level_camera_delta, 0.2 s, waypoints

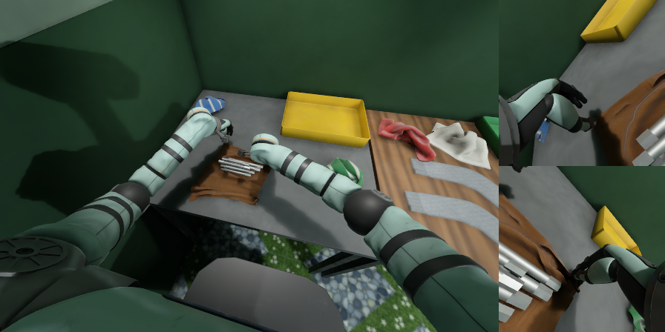R 62 572 435, 0 100 0, 41 0 91, 0, tips 13 41 104, 19 45 106, 4 37 104. L -104 539 532, 3 100 8, -37 9 -92, 31, tips 12 -18 105, 18 -61 105, 3 -61 105. Base. Head 14 49. Camera 1381, -2 81 58, 100 2 0

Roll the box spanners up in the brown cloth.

R499493499500500500500t504531481i496475486m501490493 L500500500500500500499t500500500m500500500 B500500500 E499500
